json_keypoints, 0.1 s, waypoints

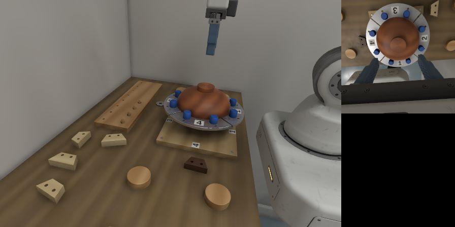R 348 -93 276, 0 0 -100, -1 -100 0, 79. Base. Camera 334 476 388, 17 -84 -51, -97 -23 6
{"arm": {"points": [348.8, -92.9, 396.5, 348.6, -43.3, 276.5, 347.8, -142.6, 276.5]}, "base": [0.0, 0.0, 0.000]}

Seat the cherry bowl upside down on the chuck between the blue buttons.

{"done": true}
